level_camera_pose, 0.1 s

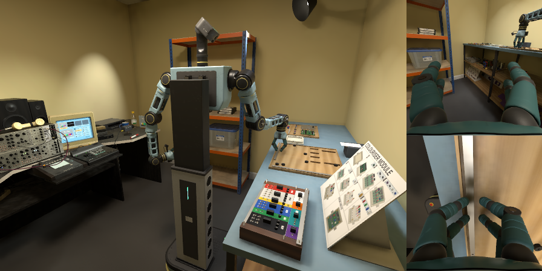R 538 522 1397, 0 100 0, 90 0 -43, 16, tips 19 -16 131, 19 16 131, -19 16 132, -19 -16 131. L -171 554 1461, 85 -10 51, 51 -4 -86, 112, tips 19 66 131, 19 -66 131, -19 -66 131, -19 66 131. Base. Camera 1401, -1 28 96, 100 2 0
R635631599500600500590500457016t500500500i500500500m500500500r500500500 L457639615585490551551496414112t500500500i500500500m500500500r500500500 B500500500

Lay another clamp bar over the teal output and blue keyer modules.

hold
